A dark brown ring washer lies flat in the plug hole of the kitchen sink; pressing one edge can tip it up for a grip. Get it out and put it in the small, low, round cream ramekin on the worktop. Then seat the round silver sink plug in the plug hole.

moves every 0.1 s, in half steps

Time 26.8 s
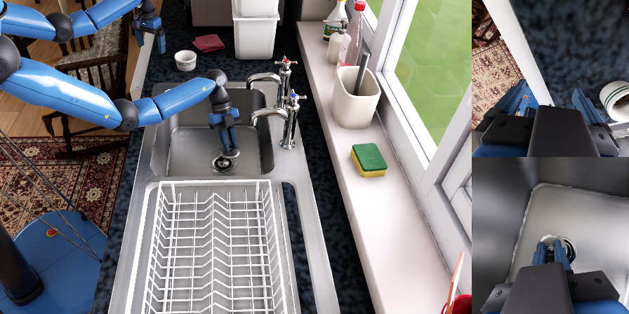C545 R499729492522587455410500456019e417677474 L419700605500600501588500452094e351654560

R475536503500528500500
R475530503500524500500
R477524503500520500500
R479520502500516500500
R482514500500512500500
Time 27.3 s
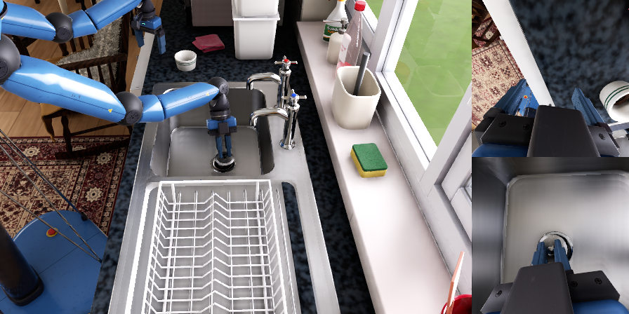C545 R493739493510587451402500480019e419673477 L419700605500600500588500452094e351654560

R486506499
hold
hold
hold
R494498499
R496504499
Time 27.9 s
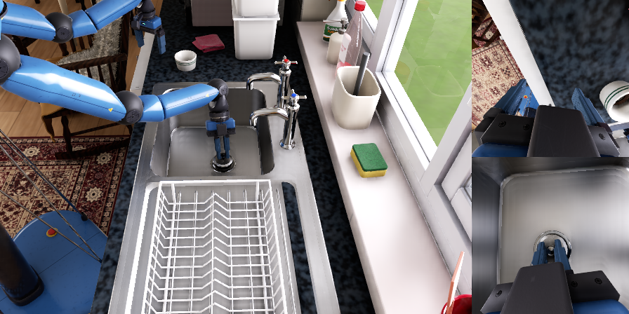C545 R492741494509587451402500482019e419672477 L419700605500600500588500452094e351654560

R496508499
R494508499
R493508496
R493506496
R493504496
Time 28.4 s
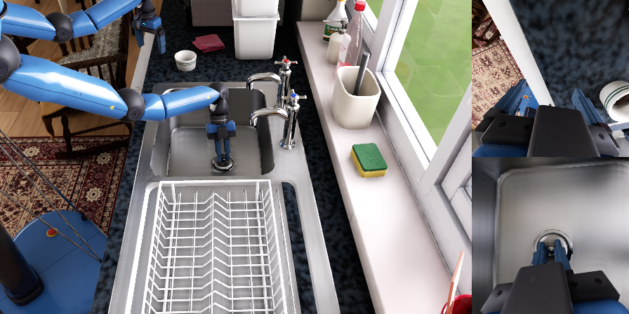C545 R492744494509587451402500482019e421671478 L419700605500600501588500452094e351654560

R493502496
R493504496
R493504496
R493496496
hold
